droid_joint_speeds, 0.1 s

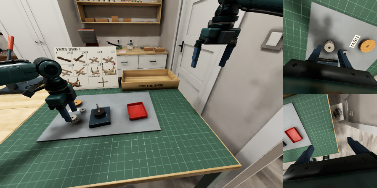R joints 138 39 -124 69 -57 103 -157, 502 -316 259, 1 0 -100, 0 -100 0, 110. L joints 115 50 -113 96 105 -85 137, 483 267 60, 0 0 -100, 100 8 0, 54. Torso joints 293. Base. Camera 118 -9 382, 83 -8 -54, -10 -99 0

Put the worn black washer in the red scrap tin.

[-0.01, 0.00, 0.00, 0.00, 0.00, -0.01, 0.00, 0.00, 0.29, -0.28, 0.15, -0.24, 0.32, -0.33, -0.03, 0.33, 0.005, 0.000, 0.000, 0.00]
